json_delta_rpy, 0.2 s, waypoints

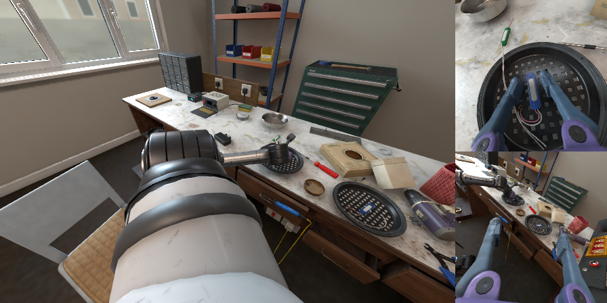R 398 -70 242, 32 91 -25, 95 -32 6, 100. L 462 525 22, 54 56 -62, 72 -69 0, 33. Camera 64 81 495, 22 73 -64, 96 -29 0

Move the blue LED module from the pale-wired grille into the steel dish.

{"right": {"position": {"x": 0.4, "y": 0.5, "z": -0.2}}, "left": {"position": {"x": -0.1, "y": 0.0, "z": -1.9}, "rotation": {"roll": -0.3, "pitch": 0.2, "yaw": 0.0}}}
